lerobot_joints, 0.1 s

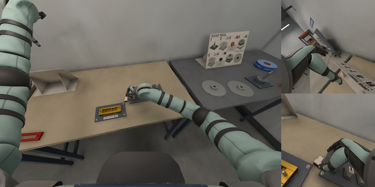R joints 53 19 -56 87 45 -64 91, 512 90 917, -4 48 -88, 99 15 4, 32, tips 12 9 105, 12 69 105, 5 37 62. L joints 77 50 -13 46 31 -116 105, 614 581 1231, 19 29 -94, -6 -95 -31, 81, tips 13 10 103, 18 -89 104, 3 -89 105. Torso joints 304. Base. Head 0 47. Camera 108 2 1429, 64 0 -77, 0 -100 0
{"right_j1.pos": 53.3, "right_j2.pos": 19.1, "right_j3.pos": -56.3, "right_j4.pos": 87.4, "right_j5.pos": 44.9, "right_j6.pos": -63.8, "right_j7.pos": 90.7, "right_grip.pos": 39, "right_thumb_x.pos": 12.3, "right_thumb_y.pos": 8.6, "right_thumb_z.pos": 104.8, "right_index_x.pos": 12.4, "right_index_y.pos": 69.3, "right_index_z.pos": 105.3, "right_middle_x.pos": 5.5, "right_middle_y.pos": 36.8, "right_middle_z.pos": 62.2, "left_j1.pos": 76.8, "left_j2.pos": 49.9, "left_j3.pos": -13.0, "left_j4.pos": 46.0, "left_j5.pos": 30.9, "left_j6.pos": -116.0, "left_j7.pos": 104.7, "left_grip.pos": 100, "left_thumb_x.pos": 12.7, "left_thumb_y.pos": 10.3, "left_thumb_z.pos": 103.3, "left_index_x.pos": 17.8, "left_index_y.pos": -89.0, "left_index_z.pos": 104.3, "left_middle_x.pos": 3.4, "left_middle_y.pos": -89.5, "left_middle_z.pos": 105.3, "t1.pos": 304.4, "forward.pos": 0.0, "left.pos": 0.0, "turn_left.pos": 0.0, "pan.pos": 0.1, "tilt.pos": 46.5}

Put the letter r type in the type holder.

{"right_j1.pos": 52.8, "right_j2.pos": 17.2, "right_j3.pos": -56.1, "right_j4.pos": 86.0, "right_j5.pos": 43.5, "right_j6.pos": -66.2, "right_j7.pos": 93.9, "right_grip.pos": 39, "right_thumb_x.pos": 12.4, "right_thumb_y.pos": 8.6, "right_thumb_z.pos": 104.8, "right_index_x.pos": 12.4, "right_index_y.pos": 69.4, "right_index_z.pos": 105.3, "right_middle_x.pos": 5.4, "right_middle_y.pos": 36.8, "right_middle_z.pos": 62.3, "left_j1.pos": 76.8, "left_j2.pos": 50.0, "left_j3.pos": -13.0, "left_j4.pos": 46.0, "left_j5.pos": 30.9, "left_j6.pos": -115.9, "left_j7.pos": 104.7, "left_grip.pos": 100, "left_thumb_x.pos": 12.7, "left_thumb_y.pos": 10.2, "left_thumb_z.pos": 103.3, "left_index_x.pos": 17.8, "left_index_y.pos": -89.0, "left_index_z.pos": 104.3, "left_middle_x.pos": 3.4, "left_middle_y.pos": -89.4, "left_middle_z.pos": 105.3, "t1.pos": 304.4, "forward.pos": 0.0, "left.pos": 0.0, "turn_left.pos": 0.0, "pan.pos": 0.2, "tilt.pos": 46.5}
